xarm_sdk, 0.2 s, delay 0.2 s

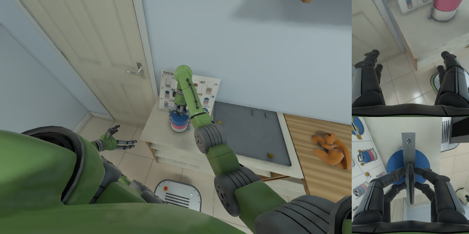R 545 84 188, -8 2 -100, -98 19 9, 15, tips 19 -16 146, 18 15 146, -18 16 145, -18 -16 145. L 330 375 133, 69 -24 -68, -44 -89 -12, 126, tips 18 74 147, 18 -74 147, -18 -74 147, -18 74 147. Base. Camera 103 17 776, 55 12 -83, 21 -98 0
right.set_servo_cartesian([544.9, 84.4, 187.7, 175.1, -0.1, -101.3])
right.set_gripper_position(103)
right.move_thumb(18.5, -16.1, 145.6)
right.move_index(18.4, 15.2, 145.7)
right.move_middle(-18.4, 15.6, 145.4)
right.move_ring(-18.4, -15.8, 145.1)
left.set_servo_cartesian([329.6, 375.5, 133.1, -169.6, -46.0, -33.8])
left.set_gripper_position(850)
left.move_thumb(18.4, 74.0, 146.6)
left.move_index(18.4, -74.1, 146.5)
left.move_middle(-18.4, -74.1, 146.5)
left.move_ring(-18.4, 74.1, 146.5)
base.move(0.0, 0.0, 0.0)

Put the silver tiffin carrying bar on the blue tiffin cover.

right.set_servo_cartesian([545.7, 84.2, 184.7, 175.1, -0.1, -101.3])
right.set_gripper_position(5)
right.move_thumb(18.5, 3.9, 136.6)
right.move_index(18.4, -15.8, 129.7)
right.move_middle(-18.4, -13.5, 130.4)
right.move_ring(-18.4, 13.2, 130.2)
left.set_servo_cartesian([329.4, 375.6, 133.2, -169.6, -46.0, -33.9])
base.move(0.0, -0.2, 0.0)
